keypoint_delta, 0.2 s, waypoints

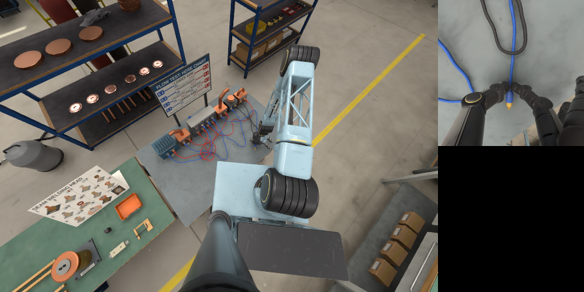R 321 1149 505, 0 100 1, 98 0 -19, 0, tips 0 -14 177, 30 124 157, 0 9 180, -30 120 161. Base. Head 5 68. Camera 1175, 0 92 38, 100 0 0

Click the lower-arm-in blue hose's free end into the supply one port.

R500503499501501500501501500t500518491i500494506m500472485r500499501 B500500500 E499500
